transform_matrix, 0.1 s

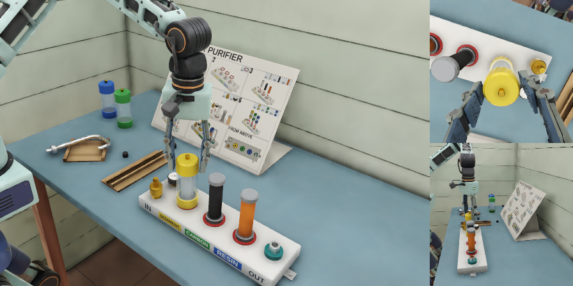R 354 -301 996, 0 0 -100, -55 83 0, 58. Base. Camera -163 -768 1471, 68 52 -52, 63 -78 4
matrix: -0.833 -0.553 -0.003 0.354 -0.553 0.833 -0.002 -0.301 0.003 0.000 -1.000 0.996; gripper: 0.058
base: 0.000 0.000 0.000

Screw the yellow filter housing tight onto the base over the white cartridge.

matrix: -0.839 -0.544 -0.005 0.354 -0.544 0.839 -0.003 -0.301 0.005 0.000 -1.000 0.996; gripper: 0.064
